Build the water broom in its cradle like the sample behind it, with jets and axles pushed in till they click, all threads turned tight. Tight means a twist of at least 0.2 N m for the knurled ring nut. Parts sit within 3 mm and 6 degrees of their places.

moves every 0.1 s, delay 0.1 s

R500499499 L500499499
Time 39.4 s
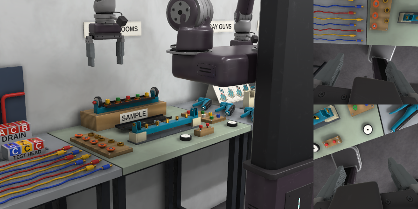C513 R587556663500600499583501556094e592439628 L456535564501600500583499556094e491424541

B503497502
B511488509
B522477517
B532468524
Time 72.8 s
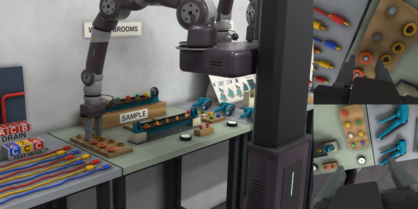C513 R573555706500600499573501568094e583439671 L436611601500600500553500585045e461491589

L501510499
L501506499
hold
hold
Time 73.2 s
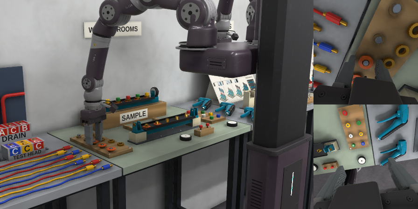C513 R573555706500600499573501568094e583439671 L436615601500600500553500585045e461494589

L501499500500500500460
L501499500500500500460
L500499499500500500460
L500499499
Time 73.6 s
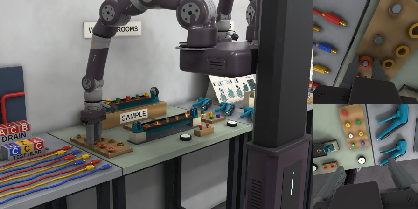C513 R573555706500600499573501568094e583439671 L436615601500600500553500585030e461494589

hold
hold
L501490499
L502480500
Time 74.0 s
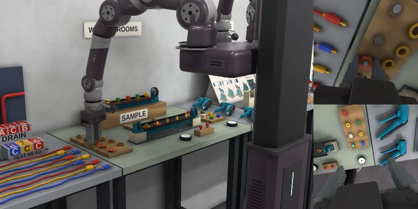C513 R573556706500600499573501568094e583439671 L436614601500600500553500585030e461493589

L508470505500501500500
L517466510500502500500
L529472519500503499500
L540483526500504499500
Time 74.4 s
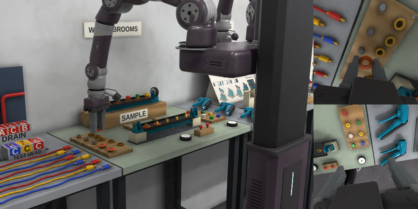C513 R573555705500600499573501568094e583439671 L443602605499600500555500584030e466480592

L545489529500505499500
L547490529501505499500
L547490530501505499500
L547490529501505499500
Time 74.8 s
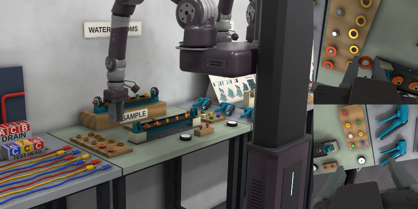C513 R573556706500600499573501568094e583439671 L461597618499600500560500580030e477474603

L547490529500505499500
L547490529500504499500
L546490530500504499500
L546490530501505499500
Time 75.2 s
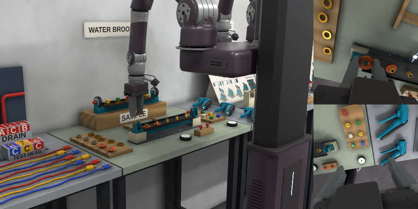C513 R573556706500600499573501568094e583439671 L480593630499600500565501576030e491470613

L546490530501505499500
L546491529500505499500
L545495528500505499500
L541502526501505499500
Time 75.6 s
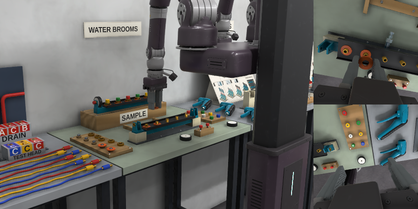C513 R573556706500600499573501568094e583439671 L499590642500600499571501571030e507468620

L530515518501503499500
L518526510
L507527504
L502521500
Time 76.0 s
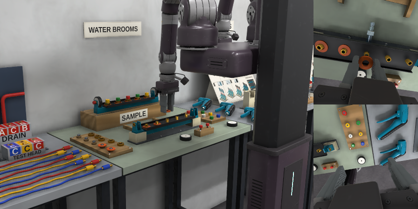C513 R573556706500600499573501568094e583439671 L508599648500600499573500569030e513476625

L500511499
hold
hold
hold
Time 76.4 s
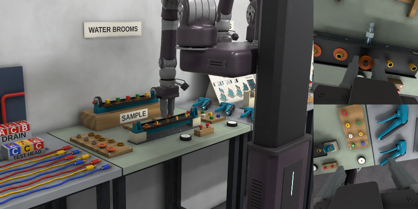C513 R573556706500600499573501568094e583439671 L508601648500600500573500569030e513479625

L500500498
L500502498
L501504497
L501504497
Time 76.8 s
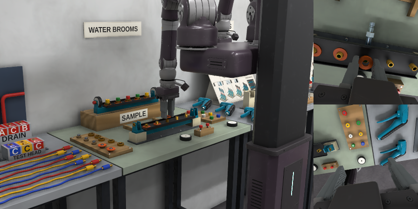C513 R573556706500600499573501568094e583439671 L508603648500600500573500569030e513480626

L501504498
L500505499
L500505499
L500505499
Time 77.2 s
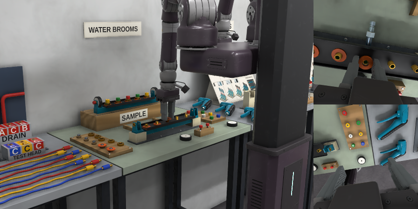C513 R573556706500600499573501568094e583439671 L508605648500600500573500569030e513482626

L500505499
L500505499
L500504499
L500502498
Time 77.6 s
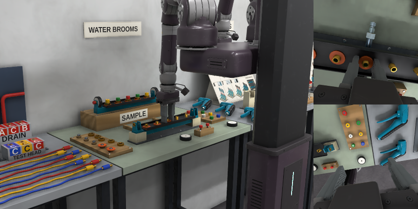C513 R573556706500600499573501568094e583439671 L508607648500600500573500569030e513484626

hold
hold
L500500498500500500510
hold
hold
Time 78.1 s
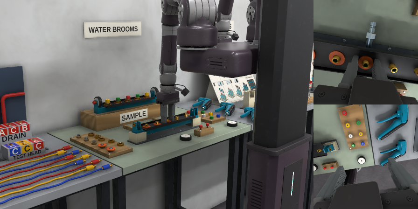C513 R573556706500600499573501568094e583439671 L508607648500600500573500569040e513484626

hold
L500495499
L500486499
L495476495500500500504
L486469487
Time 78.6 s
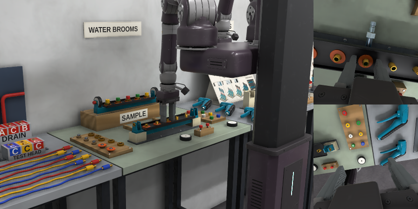C513 R573556706500600499573501568094e583439671 L508604647500600500573500569042e512479625

L475473476
L465485467
L459496462
L457500461
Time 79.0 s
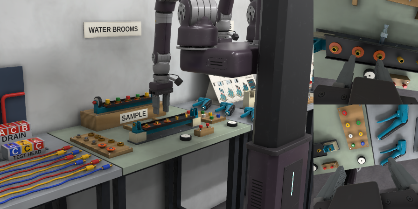C513 R573556706500600499573501568094e583439671 L497595637501600500573499569044e501471618

L457500460500500501500
L458500460
L458500460
L458500459
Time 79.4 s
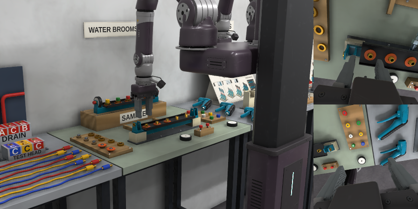C513 R573556706500600499573501568094e583439671 L479595621500600501573499569044e486470608

L458501459
L457501459
L458501459
L458501460499500501500
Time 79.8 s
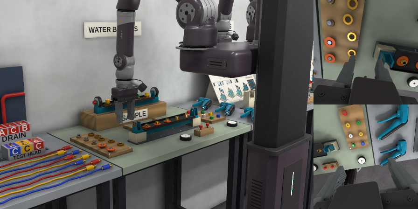C513 R573556706500600499573501568094e583439671 L461596605501600501573499569044e472471593

L462508464
L470518471
L481524481
L490523490
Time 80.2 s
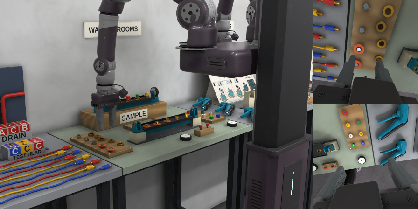C513 R573555705500600499573501568094e583439671 L447601592501600500573499569044e463478584

L497516496
L500507499
hold
hold
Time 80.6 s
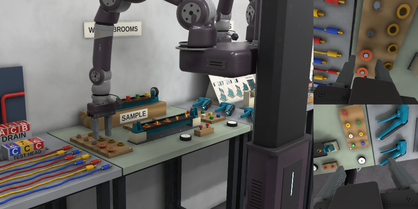C513 R573555706500600499573501568094e583439671 L446606591500600500573500569044e462482583

hold
L500505500
L500511500
L501514500
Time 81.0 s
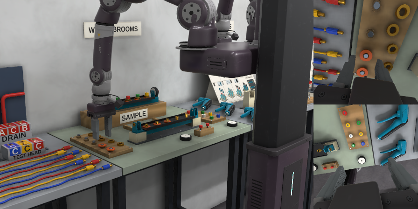C513 R573555706500600499573501568094e583439671 L446608591500600500573500569044e462485584

L501514500
L501513499
L501510499
L500505499
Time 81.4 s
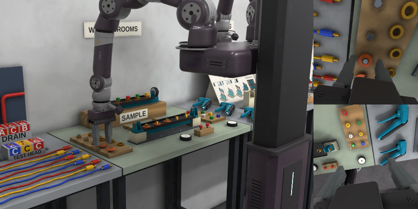C513 R573555706500600499573501568094e583439671 L446614591500600500573500569044e461490584

hold
hold
L501499500500500500460
L501499500500500500460
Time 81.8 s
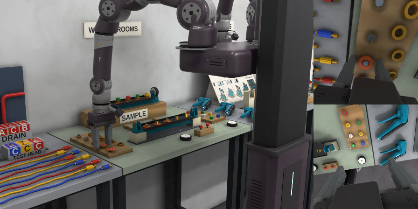C513 R573555706500600499573501568094e583439671 L445615591500600500573500569042e461490584

L501499500500500500468
hold
L500500499
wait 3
L501491499
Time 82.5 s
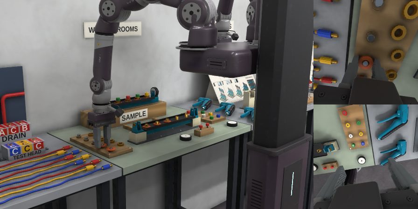C513 R573555706500600499573501568094e583439671 L446615591500600500573500569032e461491584

L501481500
L503468502
L507460505
L516460514
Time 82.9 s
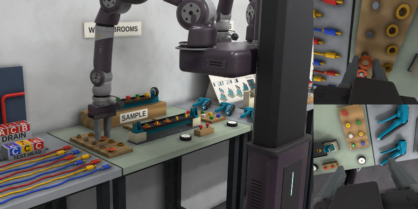C513 R573555706500600499573501568094e583439671 L447603592500600500573500569032e464479584

L526468524
L535481531
L539493535
L541499537
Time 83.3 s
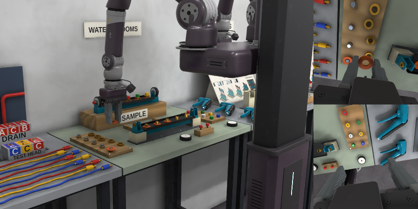C513 R573556706500600499573501568094e583439671 L459594604499600499573501569032e473470595

L542500536501500499500
L541500536
L541501536
L541501536
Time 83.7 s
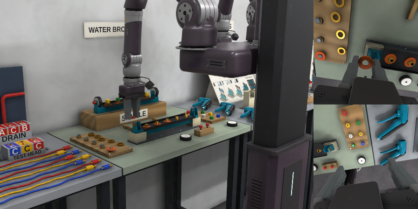C513 R573556706500600499573501568094e583439671 L476595619500600499573501569032e486470608

L541500536
L541500537
L542501537
L542501536
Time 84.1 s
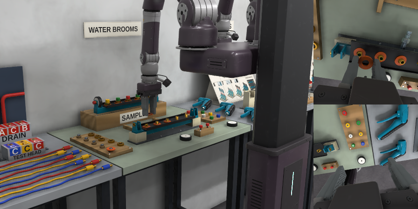C513 R573556706500600499573501568094e583439671 L493595635499600499573501569032e501471618

L541501536
L541501536
L540501535501500499500
L537505533
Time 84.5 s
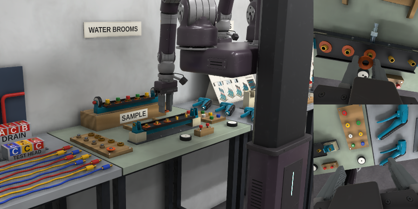C513 R573556706500600499573501568094e583439671 L510595650499600499573501569032e515474625

L532509528
L521514518
L510515508
L503510502
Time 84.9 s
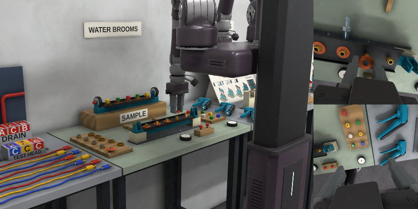C513 R573556706500600499573501568094e583439671 L519601658500600499573501569032e522481628

hold
L500500498
hold
hold
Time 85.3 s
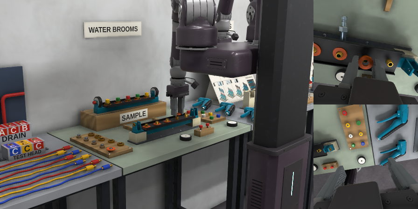C513 R573556706500600499573501568094e583439671 L519602658500600500573500569032e522482628

L500501499
L499503498
L499505498
L500505498
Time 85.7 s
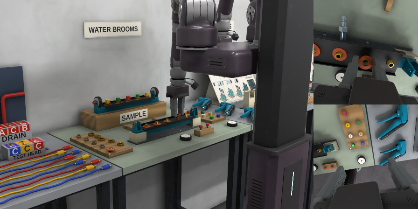C513 R573556706500600499573501568094e583439671 L519603658500600500573500569032e522483628

L500504498
L500504498
L500505499
L500505499
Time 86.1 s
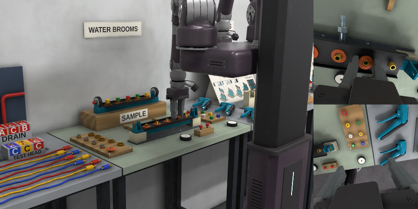C513 R573556706500600499573501568094e583439671 L519605658500600500573500569032e522485629

L500504499
L500504498
hold
hold
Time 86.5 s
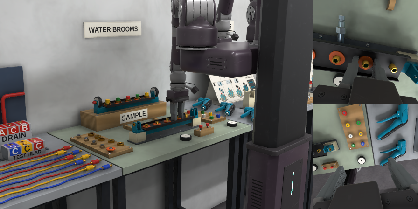C513 R573556706500600499573501568094e583439671 L519607658500600500573500569032e522487629

L500500499
hold
L500500499500500500510
L500500499500500500508
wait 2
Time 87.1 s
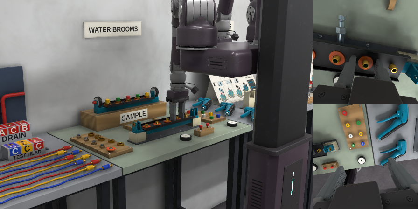C513 R573556706500600499573501568094e583439671 L519607658500600499573500569040e522487629

L500499498
L500492498
L499482498501500500505
L494472492
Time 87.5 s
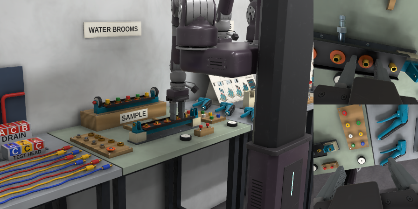C513 R573556706500600499573501568094e583439671 L519604658500600500573500569041e522484628

L486468483
L477477471
L470490462
L466498458
